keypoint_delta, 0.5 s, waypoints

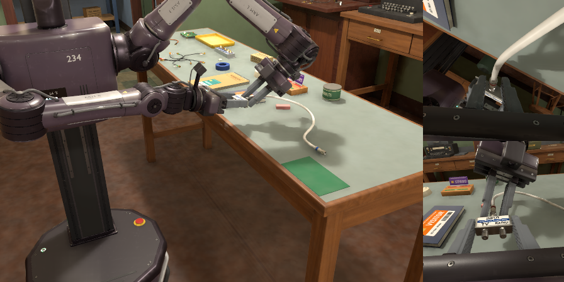R 64 432 1063, 85 23 47, 49 0 -87, 54. L 99 438 1081, -73 68 -6, 44 41 -80, 23. Camera 1312, -1 47 88, 100 2 0

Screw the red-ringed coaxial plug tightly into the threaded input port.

R500499501504501491495501508 L513518478469476554477451539
